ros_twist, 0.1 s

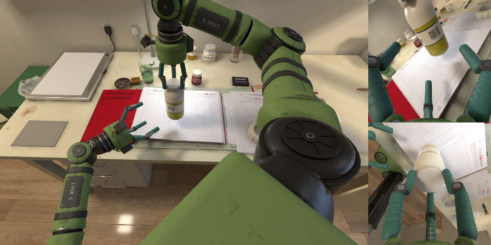R 445 -326 241, 0 0 -100, 73 -69 0, 52. L 455 -213 140, -3 -100 -7, -100 3 0, 102. Camera 104 -51 604, 43 -41 -80, -69 -73 0

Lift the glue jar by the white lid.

right_twist: {linear: {x: -0.014, y: 0.124, z: -0.010}, angular: {x: 0.00, y: -0.09, z: 1.51}}
right_gripper: {position: 0.043}
left_twist: {linear: {x: 0.000, y: 0.000, z: 0.000}, angular: {x: 0.00, y: 0.00, z: 0.00}}
left_gripper: {position: 0.102}
